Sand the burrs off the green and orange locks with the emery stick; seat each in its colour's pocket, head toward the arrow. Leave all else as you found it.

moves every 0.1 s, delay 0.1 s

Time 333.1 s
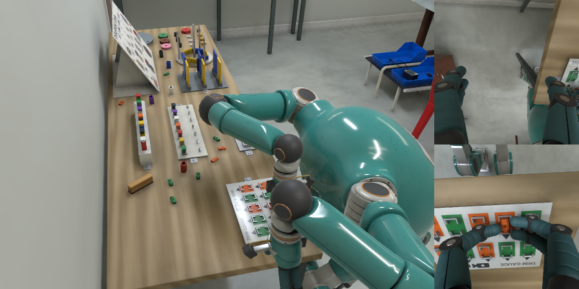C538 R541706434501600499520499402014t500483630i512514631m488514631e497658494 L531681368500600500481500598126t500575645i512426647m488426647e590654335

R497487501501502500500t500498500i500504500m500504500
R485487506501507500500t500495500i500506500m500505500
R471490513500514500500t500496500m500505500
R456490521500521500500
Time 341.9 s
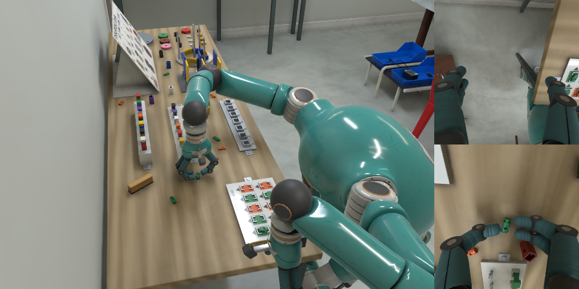C538 R484708477501600500404501470018t500483630i512518631m488518631e493662550 L531681368500600500481500598126t500575645i512426647m488426647e590653335

Rt500502500i500494500m500495500
R500501500t500502500i500494500m500495500
Rt500502500i500495500m500495500
Rt500503500i500494500m500495500
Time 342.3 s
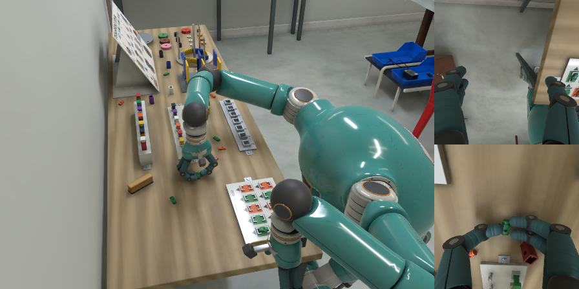C538 R484709477501600500404501471009t500486630i512511631m488513631e492662550 L531681368500600500481500598126t500575645i512426647m488426647e590653335

Rt500504500i500494500m500495500
R500499500t500500499i500499499m500499500
R500494500t500503497i500497497m500498498
R502488498500502500500t500506495i500495496m500496497
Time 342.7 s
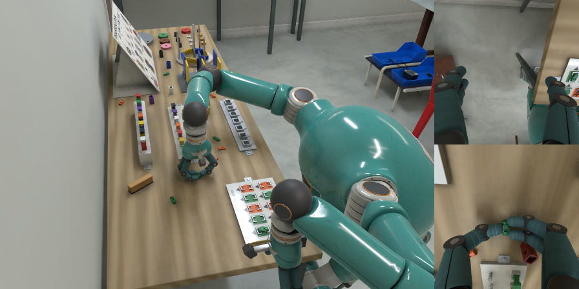C538 R484709477501600500404501471006t500486631i512509632m488510631e492662550 L531682368500600500481500598126t500575645i512426647m488426647e590653335

R511486490500509500500t500508495i500493496m500495497
R522488481500517500500m500495497
R532488471500526500500t500509495m500494497
R539487464500532500500e498480465
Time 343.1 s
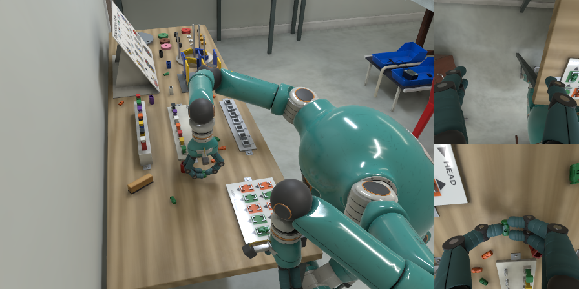C538 R492702470501600500400501494006t500486630i512509631m488510631e492658542 L531681368500600500481500598126t500575645i512426647m488426647e590653335

R544488460500535499500i500492496
R545490460500536499500
R545494460500537500500
R545497460499538500500e510478454
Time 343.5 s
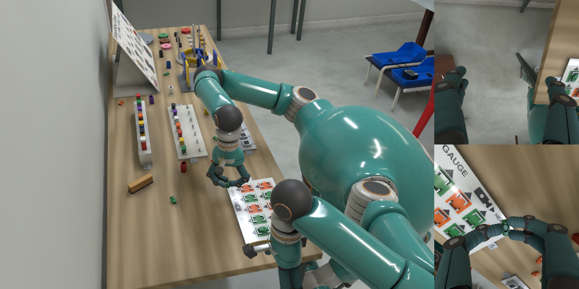C538 R511698453501600501411501545006t500486630i512509631m488510631e492649523 L531682368500600500481500598126t500575645i512426647m488426647e590653335

R546500459499538500500
R546503459500538500500
R545506460500538499500
R543508462499536500500
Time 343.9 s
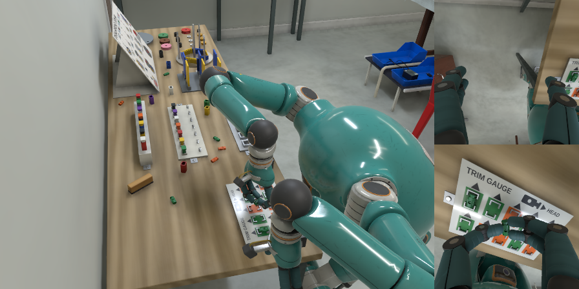C538 R529699437501600501442500582006t500486630i512509631m488510631e497643507 L531681368500600500481500598126t500575645i512426647m488426647e590654335

R537509467499530500500
R528509475499523500500
R515505487499513499500
R505502496500505499500
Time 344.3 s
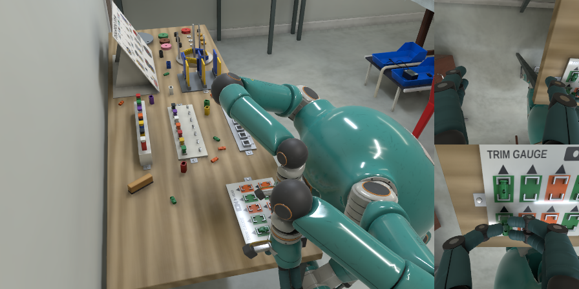C538 R543702424501600500479500598006t500486630i512509631m488510631e506639490 L531682368500600500481500598126t500575645i512426647m488426647e590654335

R500500500
hold
hold
hold
R499502501499499501500
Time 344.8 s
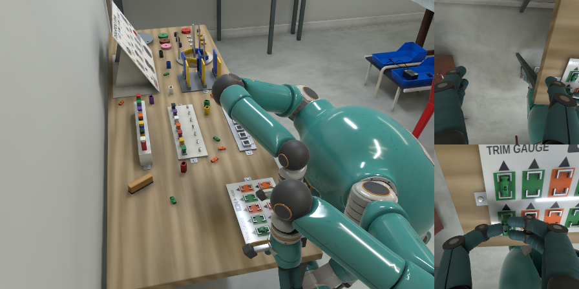C538 R543702424502600500481500598006t500486630i512509631m488510631e507639489 L531681368500600500481500598126t500575645i512426647m488426647e590654335

R499505502
R499507502
R499507500t500507496i500494497m500495497e500500500
R500505500t500502499i500498499m500498499
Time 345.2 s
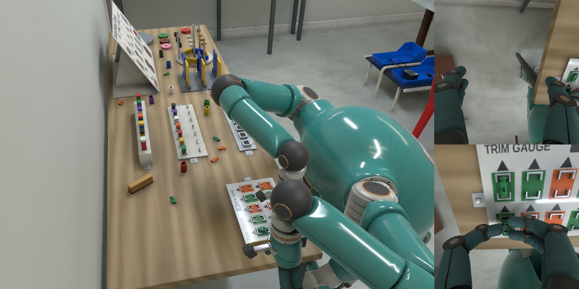C538 R543705425501600499480501598006t500486630i512509631m488510631e506640489 L531682368500600500481500598126t500575645i512426647m488426647e590654335

R500503500t500499500i500501500m500501500
R500502500t500498500i500502500m500502500
Rt500496500i500504500m500504500
Rt500497500i500506500m500504500
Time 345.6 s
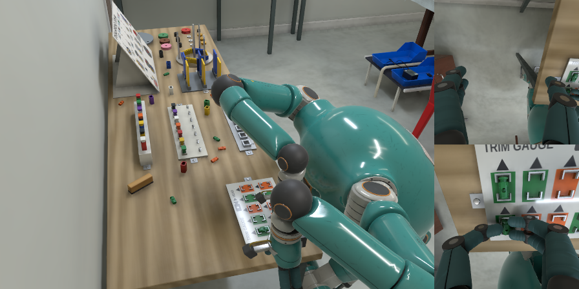C538 R543706425501600499480501598008t500485630i512510631m488511631e506640489 L531681368500600500481500598126t500575645i512426647m488426647e590654335

Rt500499500i500504500
R500499500
R500493500t500501499i500501499
R498487501500501500500t500498499i500503499m500504500
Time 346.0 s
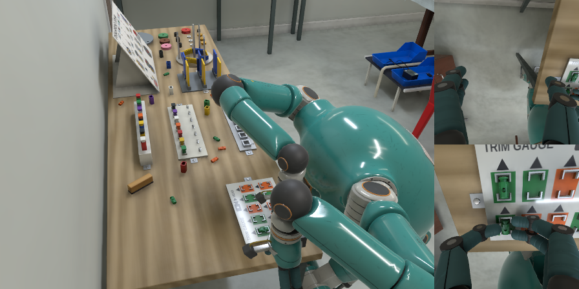C538 R543706425501600500480501598014t500483630i512515631m488514631e506640489 L531682368500600500481500598126t500575645i512426647m488426647e590654335

R486487505500507500500t500496500i500505500m500505500
R471490510500515500500t500496500i500504500
R457491515500522500500
R447490519500526500500
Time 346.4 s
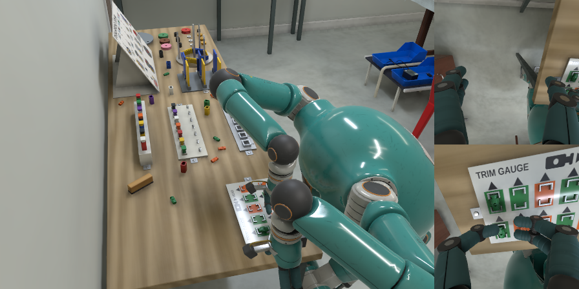C538 R534700428501600499495501600021t500480630i512519631m488519631e505638494 L531682368500600500481500598126t500575645i512426647m488426647e590654335

R443490520501529500500
R442493521501530500500e492497531
R442496521500530500500
R442499521500529500500
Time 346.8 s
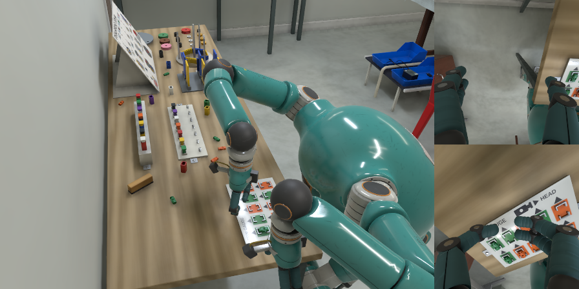C538 R510697436501600500537500593022t500480629i512519631m488519631e500637508 L531681368500600500481500598126t500575645i512426647m488426647e590654335

R442504521501529500500
R442507520501529501500
R443510520500529501500
R446511519500528501500
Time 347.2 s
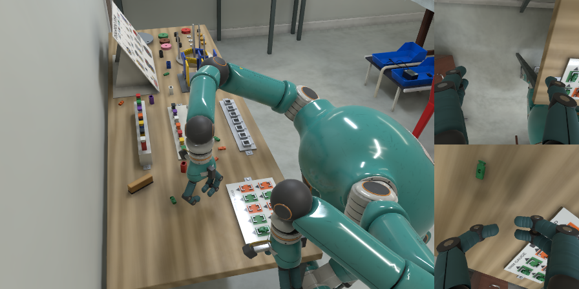C538 R485699445501600500573499568022t500480629i512519631m488519631e497640518 L531682368500600500481500598126t500575645i512426647m488426647e590653335

R454511517500524500500e496507503
R465509513501518500500
R481505507500509501500
R494502502500503501500
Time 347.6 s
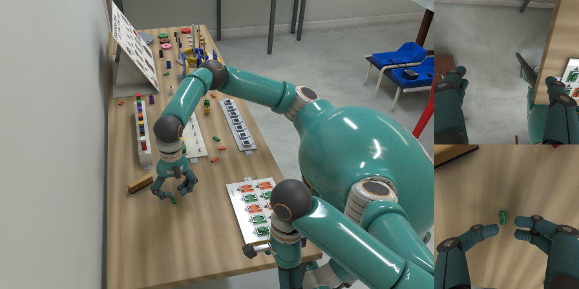C538 R467703452502600500591498541022t500480629i512519631m488519631e495643520 L531682368500600500481500598126t500575645i512426647m488426647e590654335

hold
hold
R500508498500499501500
R500515498500498501500t500505500i500496500m500495500
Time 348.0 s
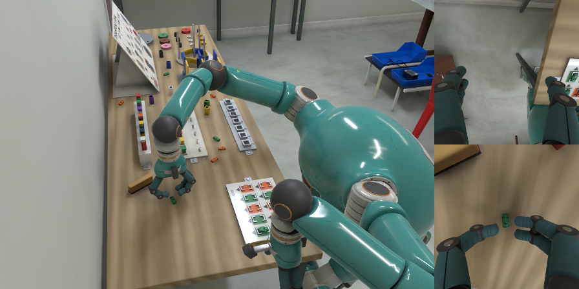C538 R467703452501600500591499541022t500480629i512519631m488519631e495644520 L531681368500600500481500598126t500575645i512426647m488426647e590654335

R500515499t500506500i500495500
R500509499i500495500m500495500
R500504500t500504500i500495500m500495500
Ri500495500m500495500
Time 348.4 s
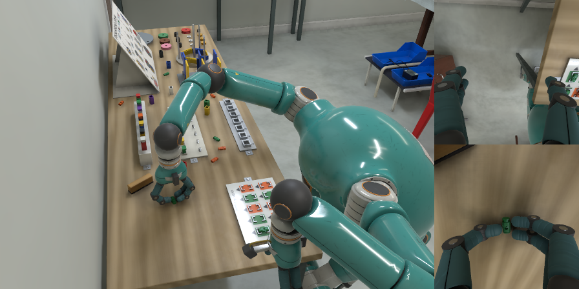C538 R466709451500600500591500542012t500485629i512515631m488514631e494646520 L531681368500600500481500598126t500575645i512426647m488426647e590654335

Rt500503500i500495500m500495500
Rt500503500i500495500m500495500
R500499500t500499500i500497500m500494500
R500494500t500502498i500498498m500498498
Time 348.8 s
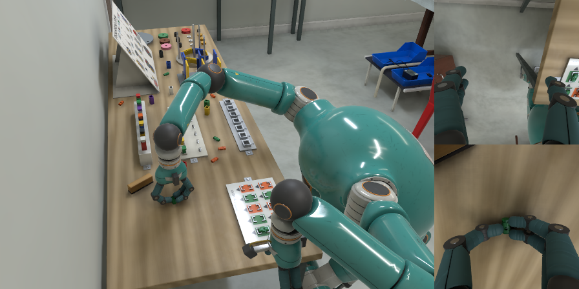C538 R466709452500600500591500542007t500487630i512510631m488510632e494646520 L531681368500600500481500598126t500575645i512426647m488426647e590654335

R502488499500499500500t500505496i500496497m500496497
R513486495500492500500t500509494i500495496m500495495
R526487491500484500500i500495497m500495496
R539486487500475499500t500509495i500494497m500493496
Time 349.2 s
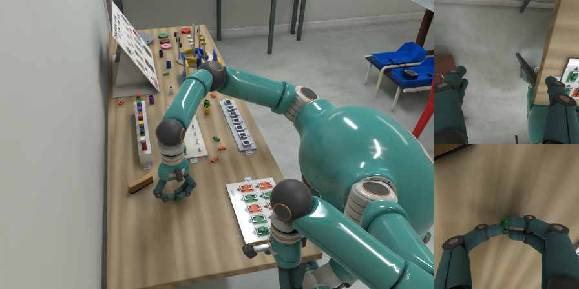C538 R470704450500600500587500549007t500486630i512510630m488510631e494644520 L531682368500600500481500598126t500575645i512426647m488426647e590654335

R548485484500469499500
R553487482500466499500
R556490482499465499500e506490488
R556496482499465499500
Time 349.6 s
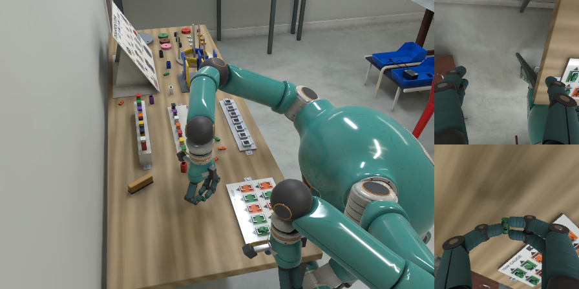C538 R494698442501600500550500586006t500486630i512510631m488510631e497640516 L531681368500600500481500598126t500575645i512426647m488426647e590654335

R556501482500465500500
R556506482500465500500
R554509482500467499500
R545510485500472499500
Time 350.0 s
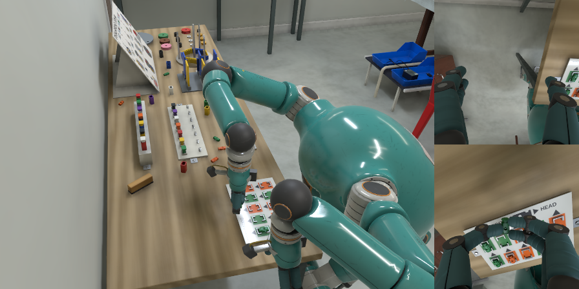C538 R515699436501600500507500600006t500486630i512510631m488510631e499639509 L531682368500600500481500598126t500575645i512426647m488426647e590654335

R534508489500478499500
R519505494500488499500
hold
hold
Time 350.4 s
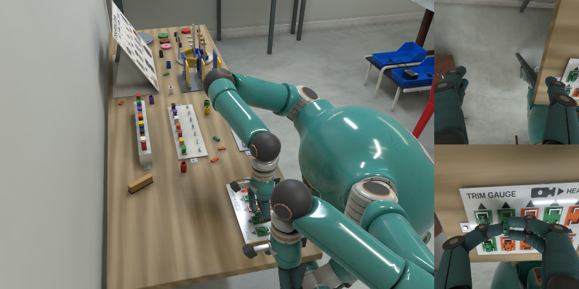C538 R527702432501600500480500598006t500486630i512510631m488510631e500641501 L531682368500600500481500598126t500575645i512426647m488426647e590654335

R499500500499500500500
hold
hold
R499506501501501500500e501498500
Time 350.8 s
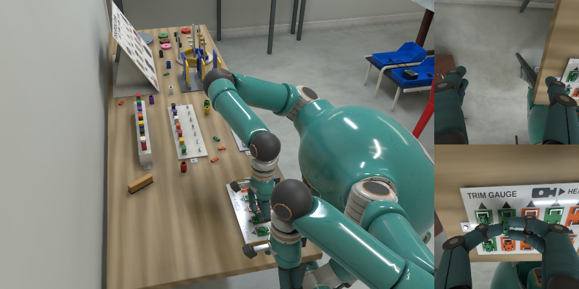C538 R527702432501600500480501598006t500486630i512510631m488510631e500641501 L531681368500600500481500598126t500575645i512426647m488426647e590654335

R499512502t500507496i500495498m500495497e500500500
R499510501t500502498i500498499m500498499e498504500
R499505501t500499500i500501500m500501500
R500501500t500498500i500502500m500502500
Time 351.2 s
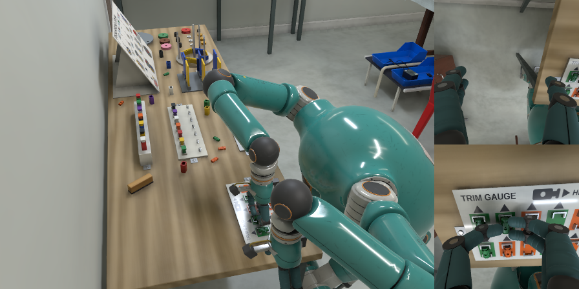C538 R527706432501600500481500598007t500486630i512510631m488510631e500641501 L531681368500600500481500598126t500575645i512426647m488426647e590654335

Rt500496500i500504500m500504500
Rt500497500i500504500m500505500
Rt500499500
R500499500m500502500
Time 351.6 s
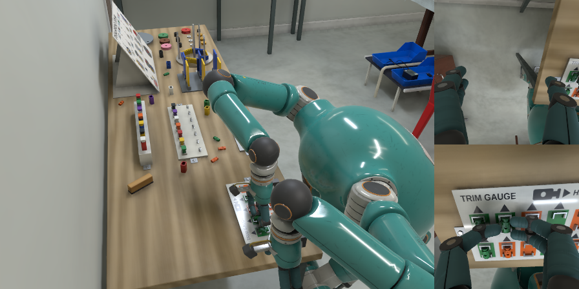C538 R527706432501600500481500598013t500483630i512513631m488514631e500642501 L531681368500600500481500598126t500575645i512426647m488426647e590654335

R500493500t500501500
R499487503500501500500t500497500i500504500m500503500
R495488515500505500500t500496500i500505500m500505500
R490491530500509500500
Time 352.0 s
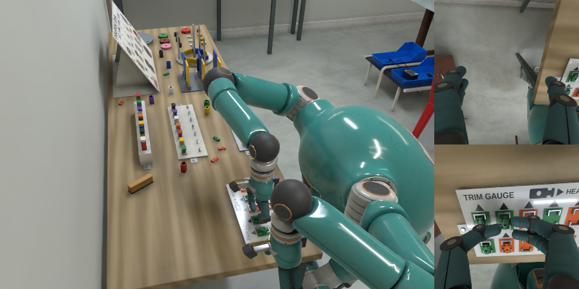C538 R527702433501600500482500598016t500482630i512516631m488516631e500641502 L531682368500600500481500598126t500575645i512426647m488426647e590654335

R485491545500513500500
R482490555500517500500e495492560
R480491560500518500500e500493566
R480492561501518500500e504497567
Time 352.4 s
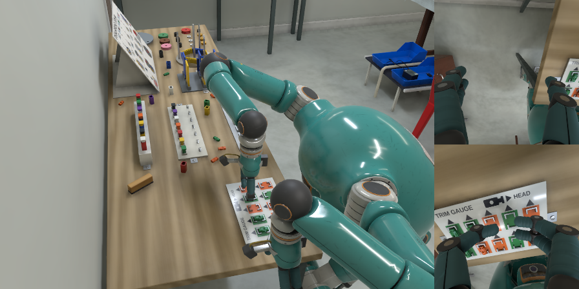C538 R519698457501600499507501600023t500480630i512519631m488520631e498637528 L531682368500600500481500598126t500575645i512426647m488426647e590654335

R480495561501518500500e509502566
R479497561501518500500e514505566
R479500561501518500500
R479502561501518500500
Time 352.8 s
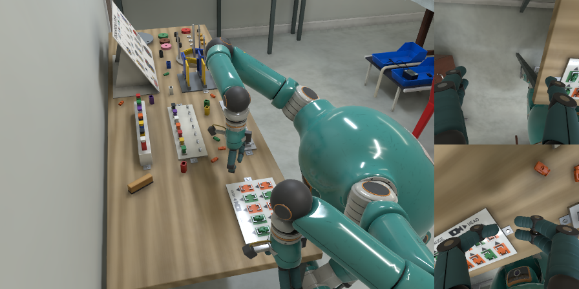C538 R511697480501600499530500595023t500480630i512519631m488520631e501638550 L531681368500600500481500598126t500575645i512426647m488426647e590654335

R479506561501518500500
R480507560501518500500
R483509560501518500500
R486510559501517501500
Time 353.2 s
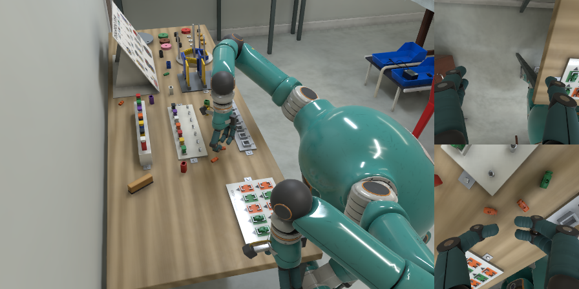C538 R503699506501600499554500584023t500480630i512519631m488520631e513646576 L531682368500600500481500598126t500575645i512426647m488426647e590654335

R490510552501514501500
R494508540501511500500
R497504522501506500500
hold
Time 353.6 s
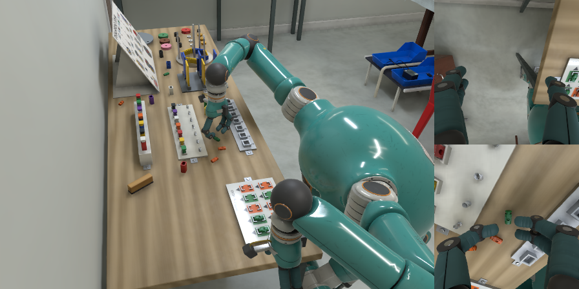C538 R499703526501600500570500572023t500480630i512519631m488520631e528653592 L531681368500600500481500598126t500575645i512426647m488426647e590654335

hold
R500500499500500500500
R500501499
R500508499500499500500
